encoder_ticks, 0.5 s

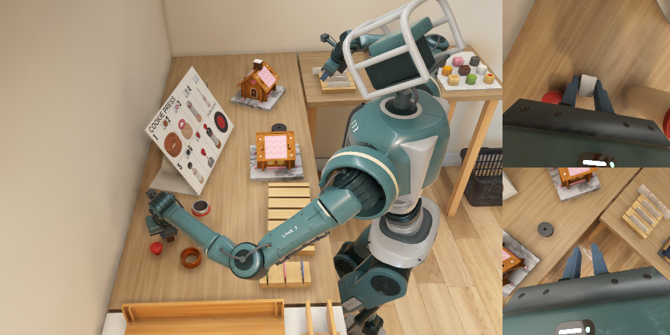R joints 81 92 -68 131 -111 87 42, 394 -420 237, 46 -26 -85, -12 -97 23, 20. L joints 46 44 -37 71 -114 78 -29, 579 350 28, 26 -23 -94, -63 -78 2, 28. Torso joints 431. Base. Camera -139 992 1092, 40 -64 -66, -86 -50 -4
2970,3096,1271,3538,788,3038,2522,20,2568,2549,1626,2850,753,2936,1714,28,431,0,0,2048

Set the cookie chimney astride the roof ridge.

2970,3097,1271,3538,788,3038,2522,20,2584,2560,1629,2879,760,2965,1736,23,431,0,0,2048
